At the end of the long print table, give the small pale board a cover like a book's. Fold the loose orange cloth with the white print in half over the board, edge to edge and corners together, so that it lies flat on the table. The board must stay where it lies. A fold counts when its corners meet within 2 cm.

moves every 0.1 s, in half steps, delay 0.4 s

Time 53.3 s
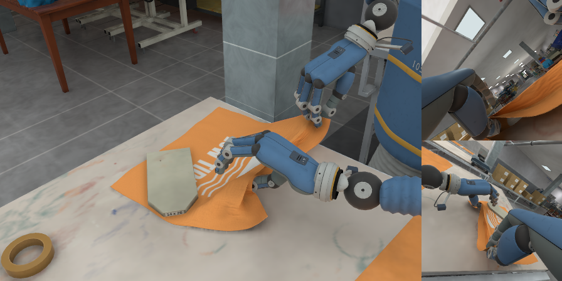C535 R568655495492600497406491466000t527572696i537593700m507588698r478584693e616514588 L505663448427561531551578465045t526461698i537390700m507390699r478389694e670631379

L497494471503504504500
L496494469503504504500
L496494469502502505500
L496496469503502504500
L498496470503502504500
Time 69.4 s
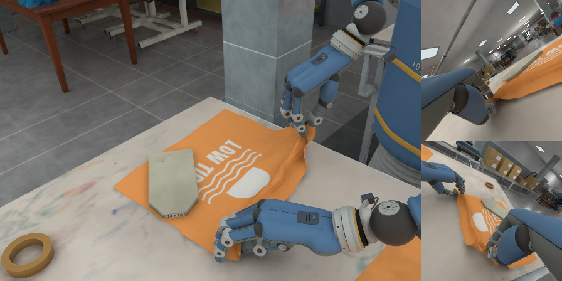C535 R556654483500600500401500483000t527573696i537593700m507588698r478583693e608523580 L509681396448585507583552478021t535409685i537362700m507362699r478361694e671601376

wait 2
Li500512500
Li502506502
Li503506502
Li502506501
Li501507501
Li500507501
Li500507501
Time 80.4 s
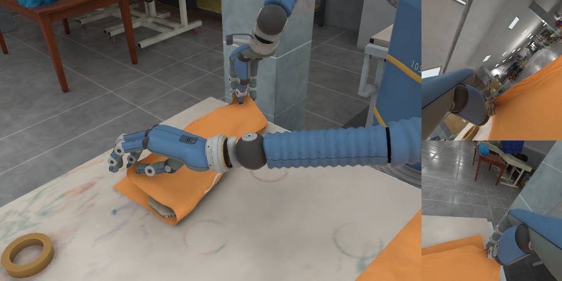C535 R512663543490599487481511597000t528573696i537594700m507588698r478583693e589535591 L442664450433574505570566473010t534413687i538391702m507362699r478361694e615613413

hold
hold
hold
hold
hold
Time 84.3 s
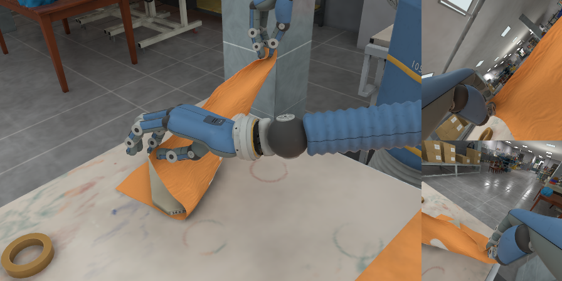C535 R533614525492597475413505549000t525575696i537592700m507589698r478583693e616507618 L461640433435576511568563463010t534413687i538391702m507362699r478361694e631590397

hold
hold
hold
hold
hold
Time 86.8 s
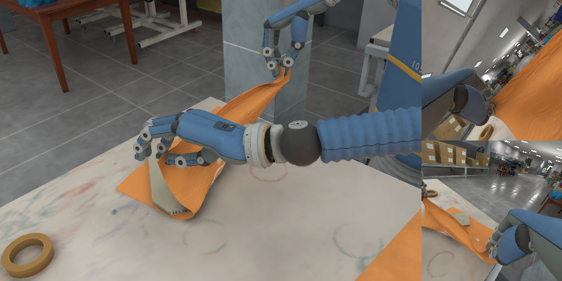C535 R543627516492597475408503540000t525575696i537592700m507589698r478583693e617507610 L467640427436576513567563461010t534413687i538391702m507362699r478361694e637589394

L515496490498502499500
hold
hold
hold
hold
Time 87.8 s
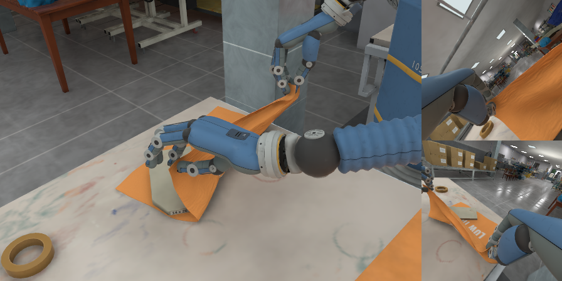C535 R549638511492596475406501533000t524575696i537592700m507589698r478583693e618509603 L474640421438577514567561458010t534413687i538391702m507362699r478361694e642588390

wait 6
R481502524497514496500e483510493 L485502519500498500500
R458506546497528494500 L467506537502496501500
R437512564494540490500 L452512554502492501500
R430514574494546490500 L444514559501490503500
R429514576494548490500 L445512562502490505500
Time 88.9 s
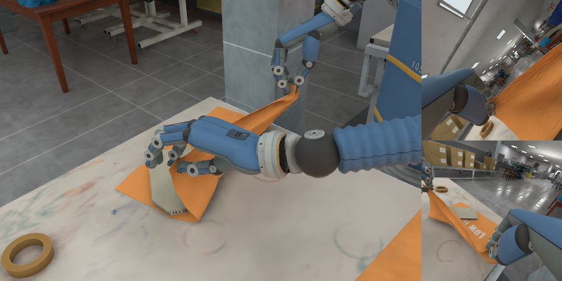C535 R549638511492596475406501533000t524575696i537592700m507589698r478583693e618509603 L474640421438577514567561458010t534413687i538391702m507362699r478361694e642588390

R430514574496548491500 L449514559502492505500
R430524569498548490500 L451526555502490505500
R428538568503550490500 L452536554502490505500
R424550567506550489500e435558457 L450550553502488505500
R425556565507550490500 L450556553502488505500
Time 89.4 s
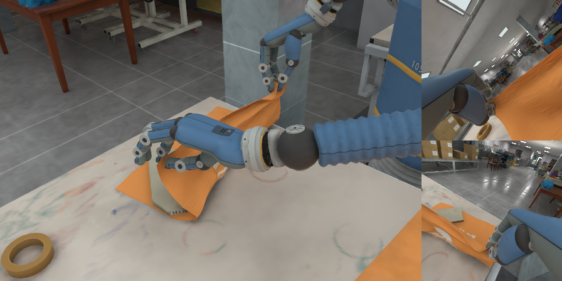C535 R539641522491596474416507554000t525575696i537592700m507589698r478583693e612511605 L465643429437577513568562461010t534413687i538391702m507362699r478361694e634590395

R425556565509550491500 L451556551502486505500
R428554564508550493500 L453554550502488505500
R437552555508550493500r500499500 L462550543502488505500
R451550542505548494500 L470546536
R460548533505546494500 L476542528501492503500
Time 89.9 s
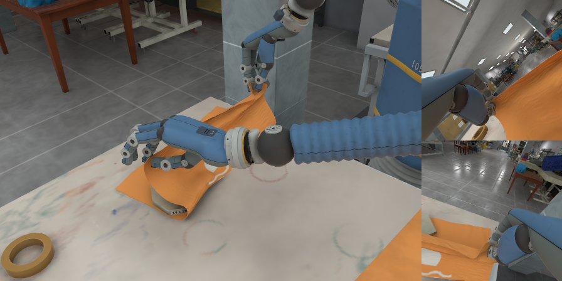C535 R524648534491597477439513578000t526575696i537592700m507589698r478583693e602519602 L455651439435575509569564467010t534413687i538391702m507362699r478361694e625599401

R465546527505546494500r500501500 L480540526501494503500
R467546528505546494500 L478540525501494503500
R465546527505546494500 L477540526501494503500
R465546529505546494500r500499500 L478542525501492503500
R467544528505544494500 L481538524
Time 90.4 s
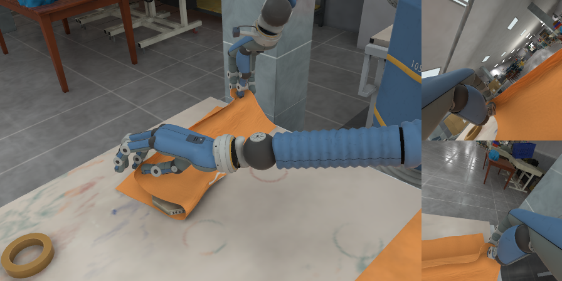C535 R512658544491598484466512593000t527574696i537592700m507588698r478583693e591531595 L447661446433574505570566472010t534413687i538391702m507362699r478361694e619612408

R478532520502532496500 L486526518
R489518512501518498500r500501500
L499500506499498502500
hold
Rr500499500
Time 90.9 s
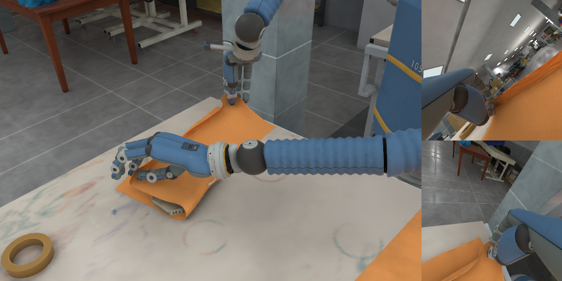C535 R505668550492599491501509600000t527574696i537593700m507588698r478583693e581547589 L442670451432573503571567476010t534413687i538391702m507362699r478361694e615622414

hold
hold
Rr500501500
hold
hold
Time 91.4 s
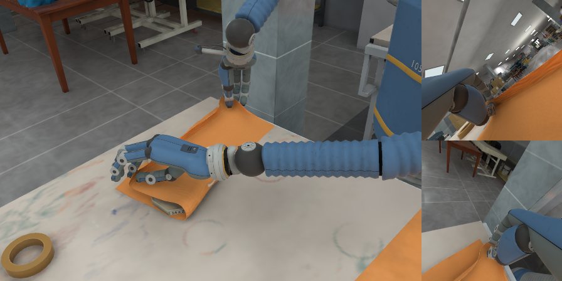C535 R503670551493599493509508599000t527574696i537593700m507588698r478584693e579551588 L441672452431573502570567476010t534413687i538391702m507362699r478361694e615625416

Rr500499500
L502496501
R500500504500502500500 L498498508500500496500
R494504508499506497500r500501500 L492500511498500490500
R488508510499508497500 L485502519497498485500
R485510512500510496500e481552485 L482502518496498482500
R483510511499510497500r500499500e479554484 L482504518495498479500
R483510511499512497500i499482493e479556484 L482502513495498479500
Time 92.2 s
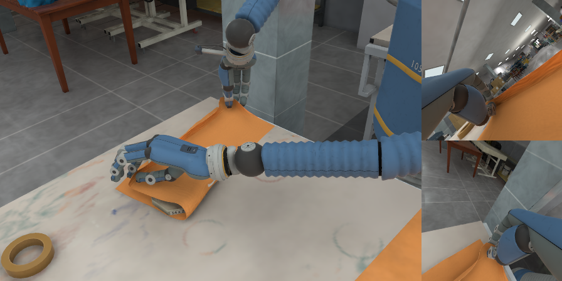C535 R503670551492599493509508599000t527574696i537593700m507588698r478583693e579551588 L441673452432573502571567476010t534413687i538391702m507362699r478361694e614624416

R483510511499512497500 L484502514493496478500
R482510513499512497500r500501500 L484500514493496478500
R487508511499508497500 L485492510493496483500
R491506509 L490488506495496488500
Rr500499500
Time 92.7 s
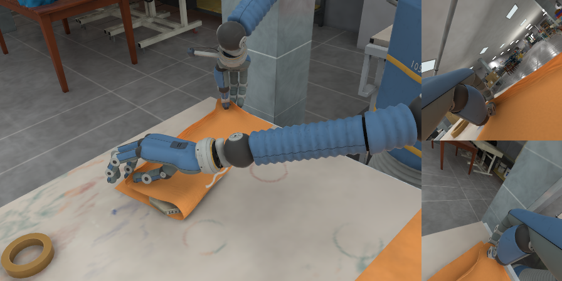C535 R500673553495600493515508599000t527574696i537593700m507588698r478583693e577557587 L438675455440580501577558475010t534413687i538392702m507362699r478361694e606609424

R503498504 L504494502
hold
Rr500501500 L506502501
hold
L504500502
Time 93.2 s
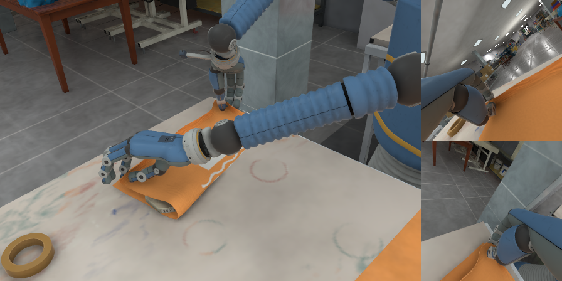C535 R497675554496600492520508598000t528575696i537593700m507588698r478584693e574562586 L435675457449586499583549475010t534413687i538392702m507362699r478361694e599596438

Rr500499500 L498502504
L495504506
L492506507
Rr500501500 L490504506
L490504506
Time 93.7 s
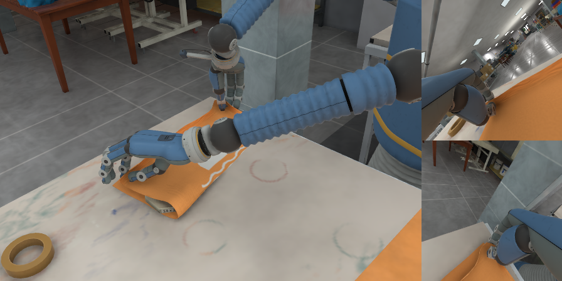C535 R497675554496600492520508598000t528575696i537593700m507588698r478584693e574561587 L435675457449586498584549475010t534413687i538392702m507362699r478361694e599595439

L493502505
Rr500499500
hold
hold
Rr500501500
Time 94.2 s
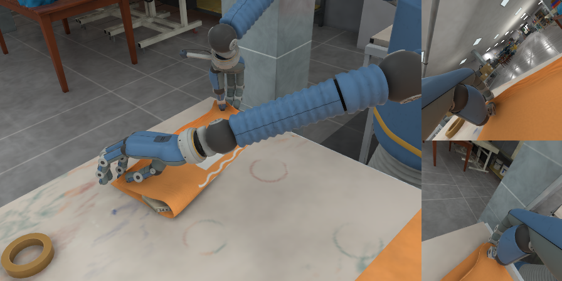C535 R497675554496600492520508598000t528575696i537593700m507588698r478584693e575561586 L432676458450586498584548475010t534413687i538392702m507362699r478361694e597598444

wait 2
Rr500499500 Li498494499
Li498492500
Li498491500
Rr500501500 Li499489500
Li500490500
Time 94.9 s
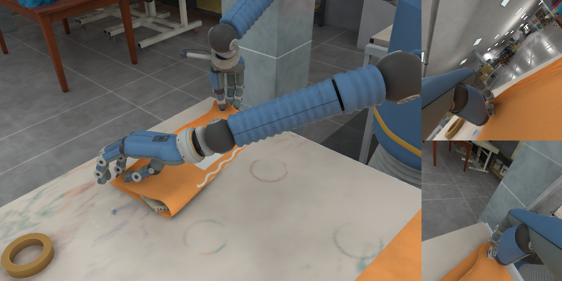C535 R497675554496600492520508598000t528575696i537593700m507588698r478584693e575561586 L431676458449586498584549475010t534413687i538391702m507362699r478361694e596599446

Li500490500
Rr500499500 Li500490500
R503496504500502500500 Li500490499
Li500491499
Rr500501500 Li500491499
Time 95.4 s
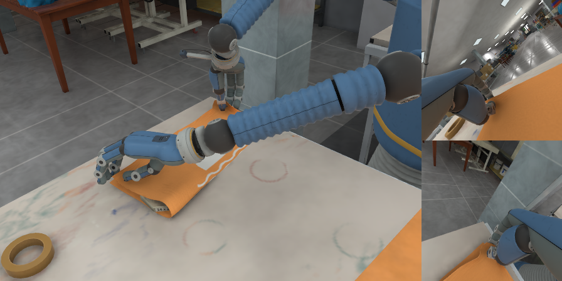C535 R497675554496600492520508598000t528575696i537593700m507588698r478584693e575561586 L431676458449586498584549475015t535409686i536375702m507362699r478361694e596599446

Li500490499
Li500491499
Rr500499500
hold
hold
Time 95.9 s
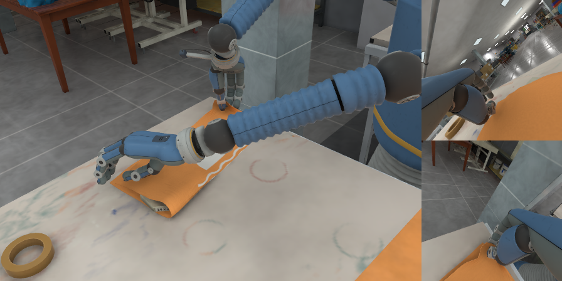C535 R497675554496600493521508597000t528575696i537593700m507588698r478583693e574562586 L431676458449586498584549475022t535409685i537361701m507362699r478361694e596599446

Rr500501500
L509500500
hold
Rr500499500
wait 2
Rt502515493i499486495m501499499r500504500 L509488500
Rt500490500i500505499m500513501r500512501 L509474500
R502498505t499467503i500519500m500529502r500530502 L509454500
R503498508t501462503i500527500m500525501r500535501 L513438500
R503496515t500466502m500517500 L518426500
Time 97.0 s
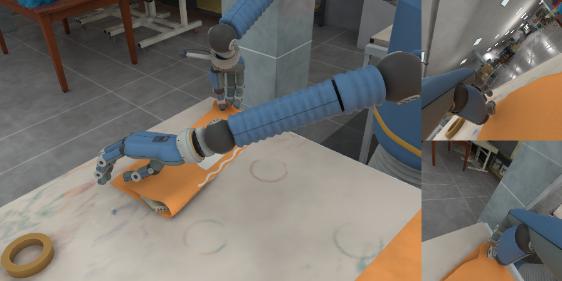C535 R497675554496600493521508597000t528575696i537593700m507588698r478583693e574562586 L431677458449586498584549475026t535409685i537352700m507362699r478361694e596599446

R504496522t499479500i500513500m500511500r500513499 L525418500
R503494529 L534416495
R503494533i500502500 L542416493
R502492535 L551420488
R504488536 L557426487
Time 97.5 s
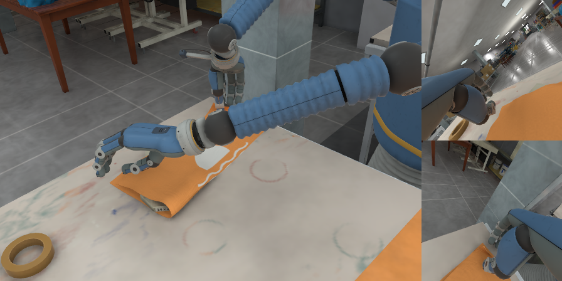C535 R497675555496600493521508597053t527538698i537618700m507616699r478619694e574561587 L432669458449586498583549475026t535409685i537352700m507362699r478361694e597592444

R503484538 L565434484
R503480538 L567440483
R501470537 L573448482
R502458535 L574454480
R499438531e505486512 L574462480
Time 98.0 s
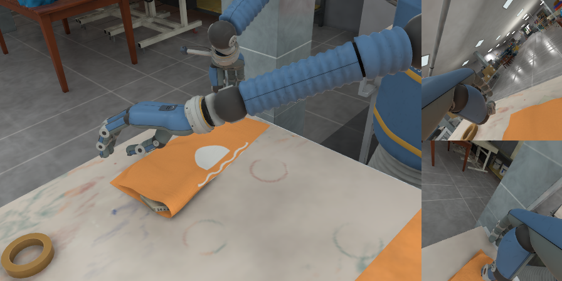C535 R497674560496600492521508597070t526527698i537623700m507623699r478624694e574558591 L439653457448585497583550476026t535409685i537352700m507362699r478361694e604575437

R500420525e509480509 L571464481
R502400517e512476502 L567470481
R502386510e513476500 L562474481
R501380503e514480494 L553480485
R501386498e510488489 L545486487
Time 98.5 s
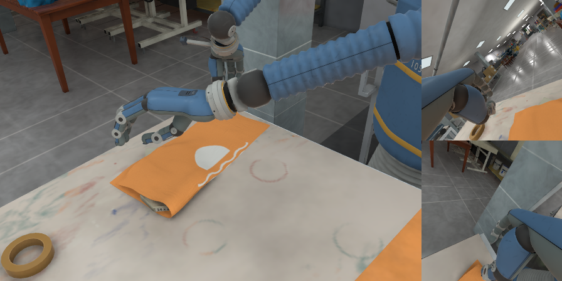C535 R497669566496600492521508597070t526527698i537623700m507623699r478624694e575553597 L450643454448585497583550476026t535409685i537352700m507362699r478361694e615562427

R500416496e505500487 L529490493
Re496512487
hold
hold
R503498504
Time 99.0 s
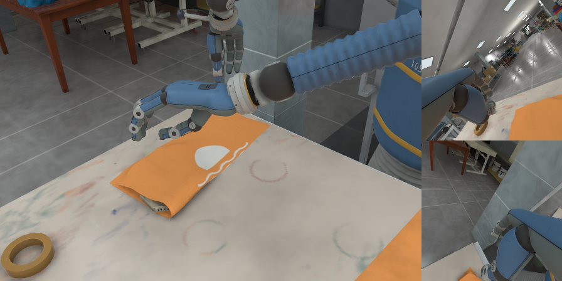C535 R497648568496600492521508597070t526527698i537623700m507623699r478624694e580544599 L463637450448585497583550476026t535409685i537352700m507362699r478361694e624555419

hold
hold
hold
R499518468498490499500
R494540434498480499500
